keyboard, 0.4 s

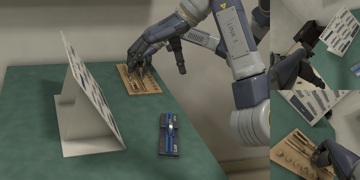R 45 633 1465, -4 98 17, -97 0 -22, 0, tips 15 37 124, 16 53 126, 6 44 67, -10 41 60, -21 41 54. L 65 334 811, 0 100 0, 99 0 -16, 96, tips 15 12 123, 21 -106 124, 4 -106 125, -13 -107 122, -28 -104 102. Base. Camera 676, 1 44 90, 100 -3 0

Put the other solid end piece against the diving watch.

R> d5 r45 s27 q9
